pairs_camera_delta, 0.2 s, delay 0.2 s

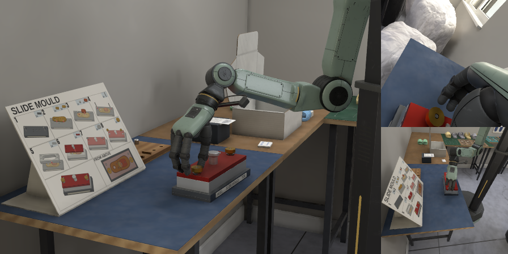R 6 104 1493, -3 98 22, -68 14 -72, 44, tips 19 25 149, 31 88 150, 8 87 149, -13 48 79. Base. Camera 545, 0 -97 -24

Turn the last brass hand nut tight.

position x=+11 y=+2 z=-5 rotation rx=+0.5 ry=-8.5 rz=-3.2 grip=-1 thumb thumb_x=+0 thumb_y=+0 thumb_z=+0 ring ring_x=+0 ring_y=+0 ring_z=+0 | base forward=+0 left=+0 turn_left=+0.0
